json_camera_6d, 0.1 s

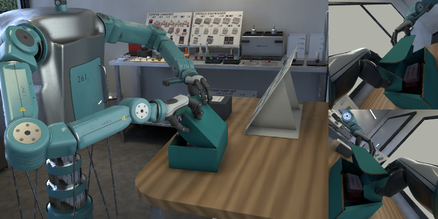R 80 39 1138, 53 61 58, 60 -76 25, 38, tips 14 20 124, 21 74 126, 4 73 125. L 133 -16 1306, 25 92 -31, -24 37 90, 47, tips 14 -17 124, 21 -78 125, 4 -79 125. Base. Camera 539, -5 -95 -31
{"right": {"position": [0.080, 0.039, 1.138], "rotation": [-0.594, -0.220, 0.774, 0.601, -0.760, 0.246], "gripper": 0.038, "thumb": [0.014, 0.020, 0.124], "index": [0.021, 0.074, 0.126], "middle": [0.004, 0.073, 0.125]}, "left": {"position": [0.133, -0.016, 1.306], "rotation": [-0.937, 0.151, -0.317, -0.243, 0.370, 0.896], "gripper": 0.047, "thumb": [0.014, -0.017, 0.124], "index": [0.021, -0.078, 0.125], "middle": [0.004, -0.079, 0.125]}, "base": [0.000, 0.000, 0.000]}

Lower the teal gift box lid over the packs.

{"right": {"position": [0.081, 0.040, 1.138], "rotation": [-0.594, -0.219, 0.774, 0.602, -0.760, 0.246], "gripper": 0.038, "thumb": [0.015, 0.019, 0.124], "index": [0.021, 0.072, 0.125], "middle": [0.004, 0.073, 0.125]}, "left": {"position": [0.133, -0.016, 1.306], "rotation": [-0.936, 0.150, -0.317, -0.244, 0.371, 0.896], "gripper": 0.044, "thumb": [0.015, -0.019, 0.124], "index": [0.021, -0.078, 0.125], "middle": [0.004, -0.079, 0.124]}, "base": [0.000, 0.000, 0.000]}
